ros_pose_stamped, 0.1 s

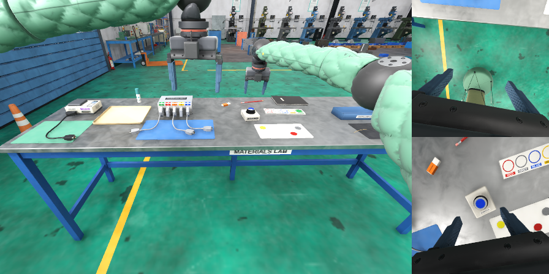R 1097 -118 164, 20 0 -98, 0 -100 0, 80. L 633 106 322, 0 0 -100, 0 -100 0, 110. Camera 153 13 472, 83 11 -54, 13 -99 0
right_pose: {position: {x: 1.0970, y: -0.1185, z: 0.1640}, orientation: {x: -0.995, y: -0.001, z: -0.099, w: 0.000}}
right_gripper: {position: 0.0801}
left_pose: {position: {x: 0.6327, y: 0.1059, z: 0.3219}, orientation: {x: -1.000, y: 0.000, z: 0.001, w: 0.000}}
left_gripper: {position: 0.1100}

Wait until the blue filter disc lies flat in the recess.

finished: true
